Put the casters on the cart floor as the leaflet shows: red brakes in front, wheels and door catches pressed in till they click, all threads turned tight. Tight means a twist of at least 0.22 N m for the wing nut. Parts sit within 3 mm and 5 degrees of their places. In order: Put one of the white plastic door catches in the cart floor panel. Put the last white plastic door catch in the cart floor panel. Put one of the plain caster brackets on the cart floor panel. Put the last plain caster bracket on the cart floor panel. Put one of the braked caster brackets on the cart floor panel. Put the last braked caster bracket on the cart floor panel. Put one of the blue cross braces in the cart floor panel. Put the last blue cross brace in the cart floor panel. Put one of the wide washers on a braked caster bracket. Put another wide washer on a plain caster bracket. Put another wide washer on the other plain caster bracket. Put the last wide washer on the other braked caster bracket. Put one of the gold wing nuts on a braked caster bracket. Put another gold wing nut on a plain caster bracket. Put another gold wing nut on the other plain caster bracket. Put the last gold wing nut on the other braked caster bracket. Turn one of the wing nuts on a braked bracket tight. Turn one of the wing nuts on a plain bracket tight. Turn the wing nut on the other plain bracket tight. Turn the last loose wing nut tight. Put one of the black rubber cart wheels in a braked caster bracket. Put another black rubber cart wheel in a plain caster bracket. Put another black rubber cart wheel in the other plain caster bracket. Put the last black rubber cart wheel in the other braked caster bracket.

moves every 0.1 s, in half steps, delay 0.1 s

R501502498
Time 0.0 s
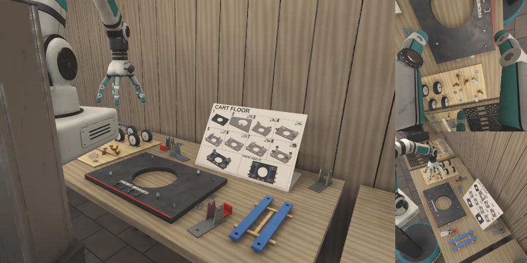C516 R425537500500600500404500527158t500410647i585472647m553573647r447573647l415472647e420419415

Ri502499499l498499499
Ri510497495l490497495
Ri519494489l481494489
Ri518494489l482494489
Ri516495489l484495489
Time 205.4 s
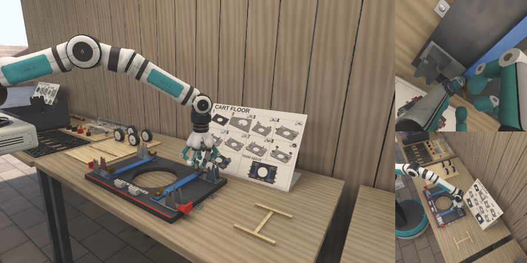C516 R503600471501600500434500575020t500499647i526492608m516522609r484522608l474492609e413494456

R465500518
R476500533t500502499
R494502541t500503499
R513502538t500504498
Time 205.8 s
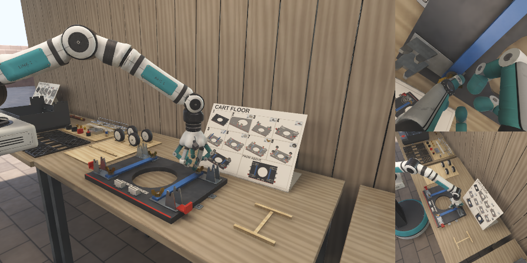C516 R497600475501600500434501575022t500497648i526492608m516522609r484522608l474492609e410488457

R528502527t500505498
R540500512t500504498
R542500493
R532502474t500500499
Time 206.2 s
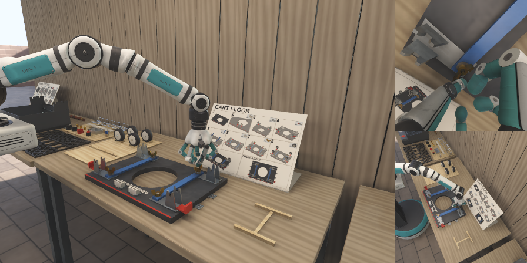C516 R504600479500600500434500575023t500505644i526492608m516522609r484522608l474492609e412494460

R516502461t500499501
R498502456t500497502
R478502463t500495503
R465502475t500492504
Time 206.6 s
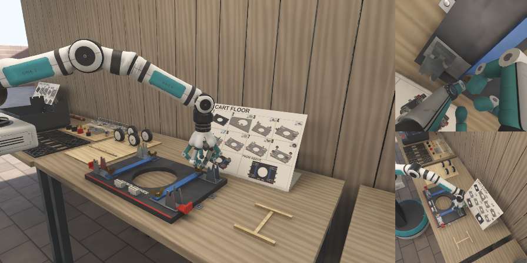C516 R506600472501600500434500575024t500506643i526492608m516522609r484522608l474492609e414497457

R459502494t500495503
R461502512t500496502
R471502529
R486502540t500501499
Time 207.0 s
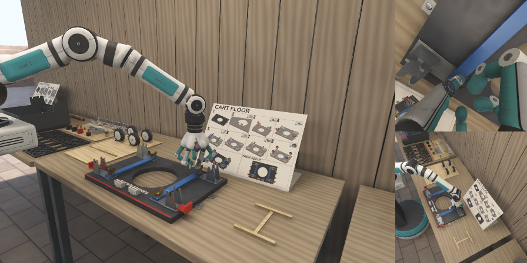C516 R498600472501600500434501575023t500496649i526492608m516522609r484522608l474492609e411489456

R507500540t500504498
R526500532
R540500519t500504498
R541502500t500503499
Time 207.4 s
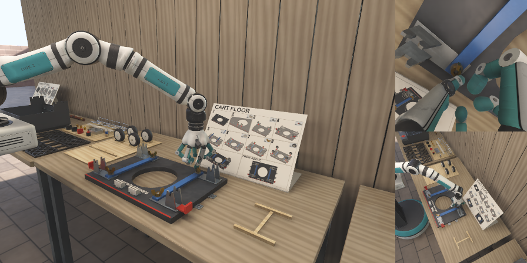C516 R500600479500600499434500575021t500499647i526492608m516522609r484522608l474492609e411491459

R537502478
R524502462
R502502458t500497501
R484502459t500498501
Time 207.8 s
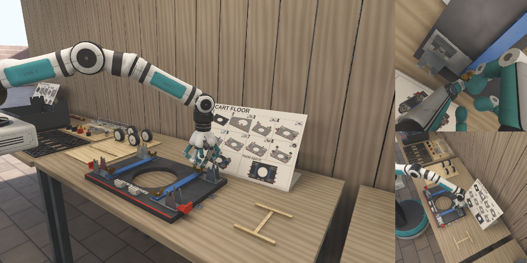C516 R507600475500600500434500575023t500504645i526492608m516522609r484522608l474492609e414499458

R468500472t500497501
R460500488t500495502
R460500507
R468502526t500499501
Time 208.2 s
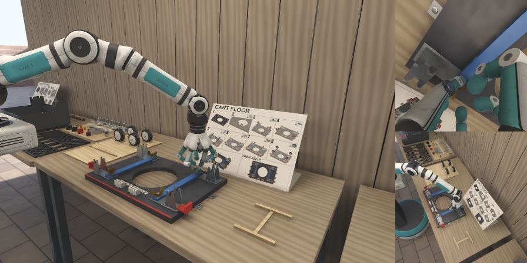C516 R500600470501600500434500575022t500498647i526492608m516522609r484522608l474492609e412491455

R482502538t500500501
R500502541t500501500
R521502532t500504498
R538502524t500505497
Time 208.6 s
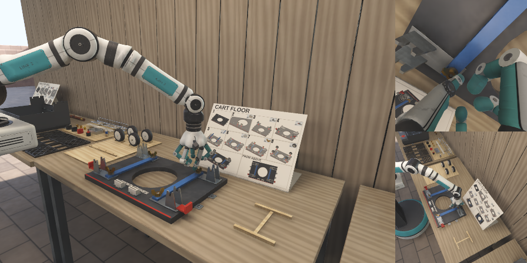C516 R498600478500600500434500575023t500496649i526492608m516522609r484522608l474492609e410489459

R542502504
R542500487t500502499
R526504468t500498501
R508504458t500496502
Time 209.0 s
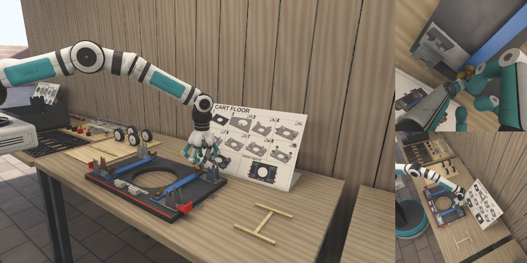C516 R506600478500600500434500575023t500505644i526492608m516522609r484522608l474492609e413498459

R489502459t500494503
R473500465t500494503
R461500484t500495503
R456502502
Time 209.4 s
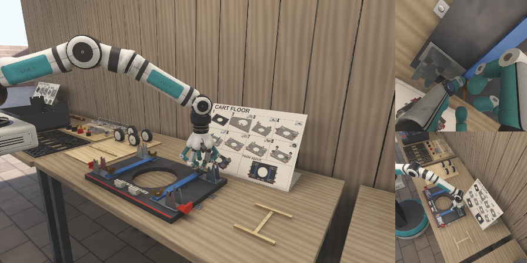C516 R503600470501600500434500575021t500498647i526492608m516522609r484522608l474492609e413494456

R466502521
R479500535t500502499
R497500540t500504498
R515502537t500505497
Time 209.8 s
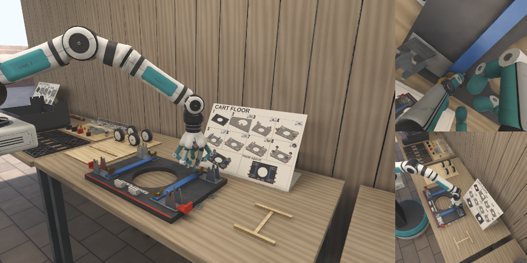C516 R497601475500600500434501575024t500494649i526492608m516522609r484522608l474492609e410488457

R532502526t500506497
R543500511
R541500491
R532502474
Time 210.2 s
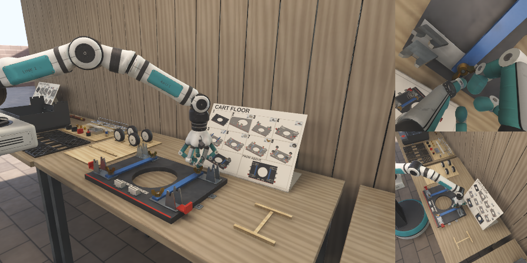C516 R504600479500600500434500575023t500504644i526492608m516522609r484522608l474492609e412495460

R511502461
R495502459t500495503
R484502465t500494503
R479502478t500494503
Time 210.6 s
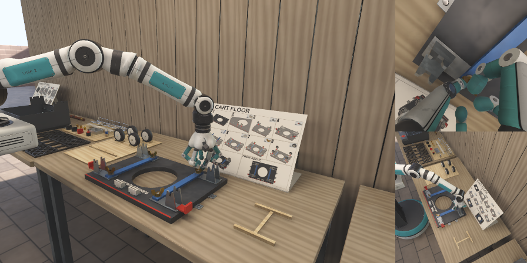C516 R506601473501600500434500575022t500503645i526492608m516522609r484522608l474492609e414497457

R476502486
R474502494t500498501
R476500501
R477502508
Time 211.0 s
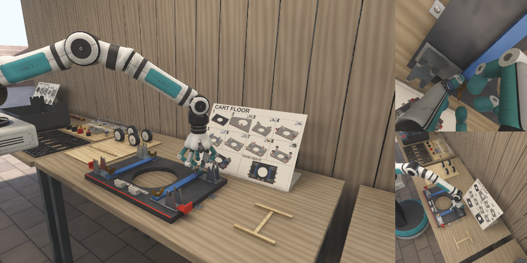C516 R502601471501600500434501575024t500495649i526492608m516522609r484522608l474492609e412492455

R478502512t500503499
R477502514t500508497
R476504516t500511495
R475504518t500512495
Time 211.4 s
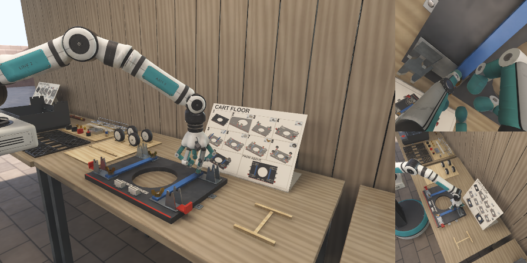C516 R499600473502600500434501575029t500487653i526492608m516522609r484522608l474492609e411489456

R479506513t500515493
R484508508
R486508507t500525488
Rt500528487
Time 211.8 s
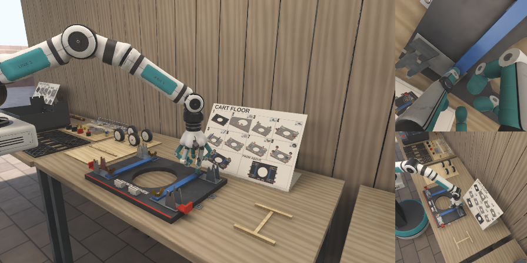C516 R498599474502600499434502575032t500482654i526492608m516522609r484522608l474492609e410487457

Rt500530485
Rt500531484
Rt500527486
Rt500529484
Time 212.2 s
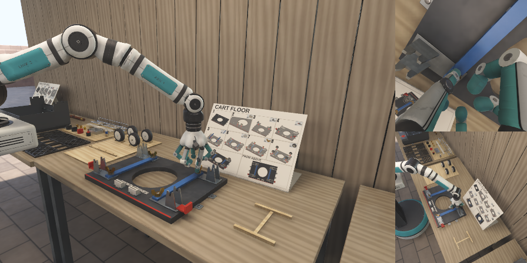C516 R498599474502600499434502575030t500485653i526492608m516522609r484522608l474492609e410487457

R486506507t500530483
R493506501t500532481
R502504494t500532480
R506498492t500531480
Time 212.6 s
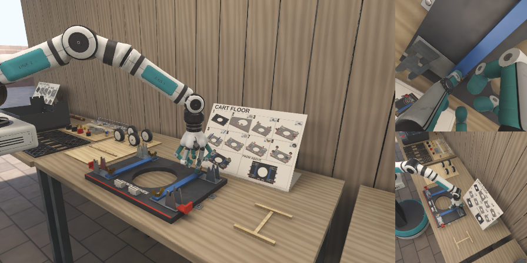C516 R499600473502600499434502575027t500490651i526492608m516522609r484522608l474492609e410488457

R506490492t500531478
R502478494t500529477
R498470499501502503500
R488466508501508503500t500514488
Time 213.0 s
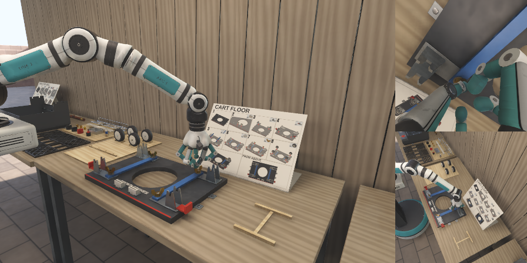C516 R501597471500600500434500575032t500518634i526492608m516522609r484522608l474492609e411489455

R482466512500522500500t500489510
R459472531500550500500t500484515
R438482546500576500500t500484513
R429490551500588500500t500487509
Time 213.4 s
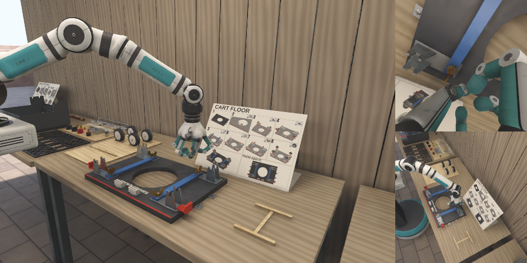C516 R494591476500600500457500590027t500511639i526492608m516522609r484522608l474492609e407482457

R431494547500592500500t500491506
R434498544500594500500
R437500543500594500500t500498501
R439500544502594501500
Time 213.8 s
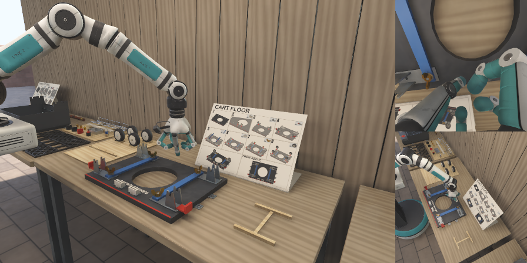C516 R480590486501600499525500597020t500500647i526492608m516522609r484522608l474492609e399472461

R439500544502594501500
R439502544500592500500
R439502544500592500500
R439502544502592501500
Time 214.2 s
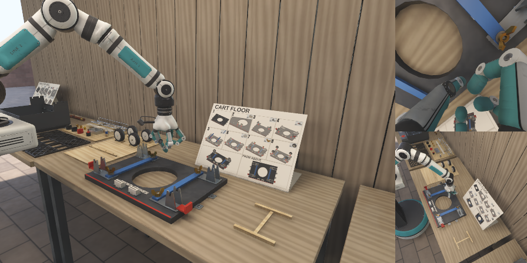C516 R467590496501600499582500557020t500500646i526492608m516522609r484522608l474492609e392465466

R436500545502590501500
R432500550500588500500
R429502551500584500500
R445508538502560501500
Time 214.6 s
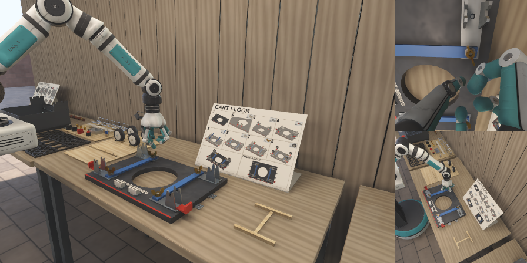C516 R452589507501600499600499494020t500500646i526492608m516522609r484522608l474492609e385461470

R468514519502532501500
R488512508502514501500
hold
hold
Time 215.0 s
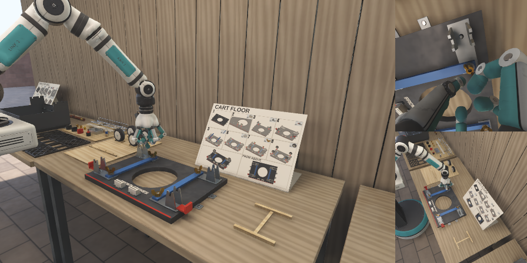C516 R446591511500600500596499471020t500500646i526492608m516522609r484522608l474492609e382459473

hold
R499514497
R499526497
R498532499
R500532500
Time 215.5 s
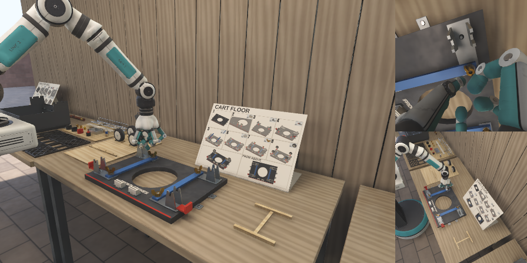C516 R446594511500600500596500471020t500500646i526492608m516522609r484522608l474492609e383461473

R497526503
R494518508
R498508525
R505504536
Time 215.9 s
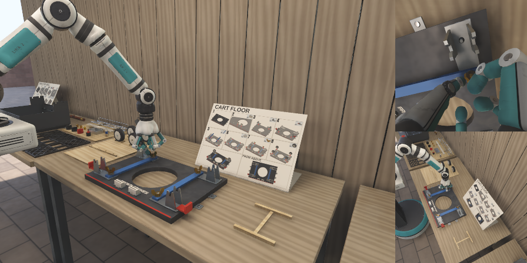C516 R446599512500600500596500471020t500500646i526492608m516522609r484522608l474492609e385463475

R518502535
R531500524
R537500504500500500500
R537502485
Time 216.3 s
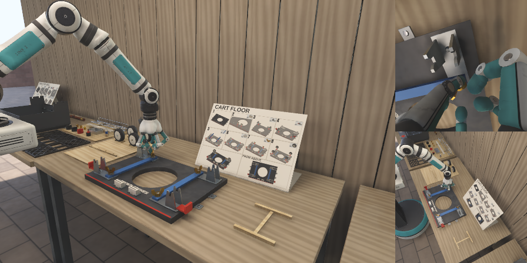C516 R449600519500600500596500471021t500498647i526492608m516522609r484522608l474492609e387467478

R526502468
R510502459t500504498
R491502459
R471502466t500504498
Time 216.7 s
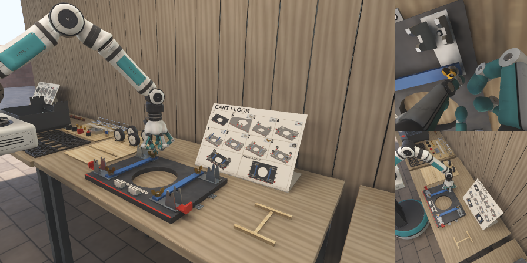C516 R455600514500600500596500471021t500498648i526492608m516522609r484522608l474492609e390468476

R458502481
R455504499
R462504519t500498501
R474504532t500497502
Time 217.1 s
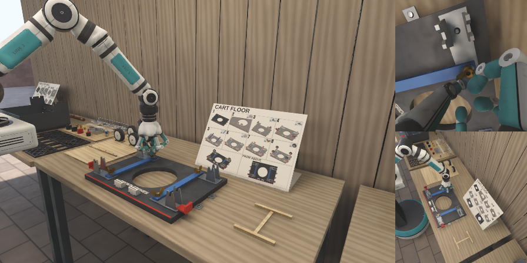C516 R448600510500600500596500471024t500505644i526492608m516522609r484522608l474492609e387464474

R495504539t500496502
R513502538t500495503
R531502525t500495502
R539502510t500496502
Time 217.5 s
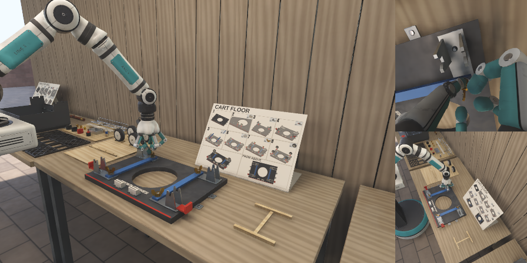C516 R447600517500600500596500471021t500501646i526492608m516522609r484522608l474492609e386466478

R539502490
R530500473t500501499
R513502462
R496502457
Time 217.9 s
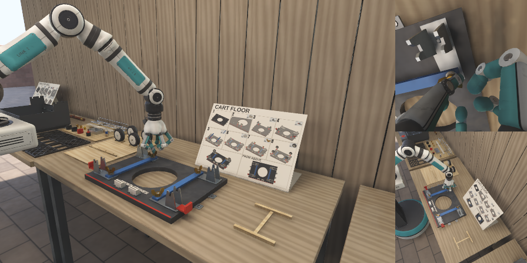C516 R454600516500600500596500471024t500495649i526492608m516522609r484522608l474492609e390469477

R475502460t500505498
R461502473t500501500
R454504490t500502500
R458504513t500497502
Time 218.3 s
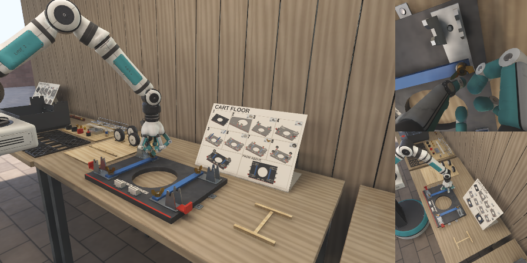C516 R451600510500600500596500471022t500503645i526492608m516522609r484522608l474492609e388465474

R472504532
R489504539
R508502538t500496502
R527502530
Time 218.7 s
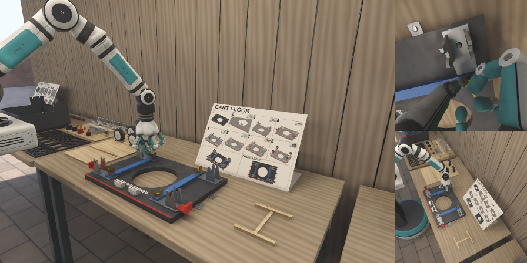C516 R445600515500600500596500471021t500501646i526492608m516522609r484522608l474492609e386465477

R538500513t500498501
R539502494
R531502476t500502499
R521502463t500504498
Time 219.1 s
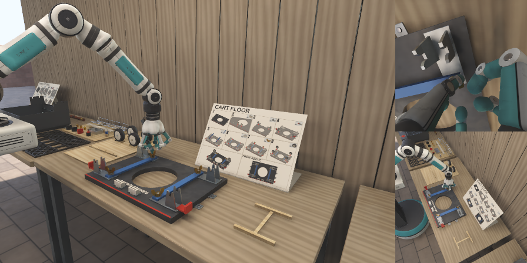C516 R452600518500600500596500471023t500496649i526492608m516522609r484522608l474492609e389469479

R501502460t500505497
R481502458t500505497
R465502470t500504498
R457502484t500502499
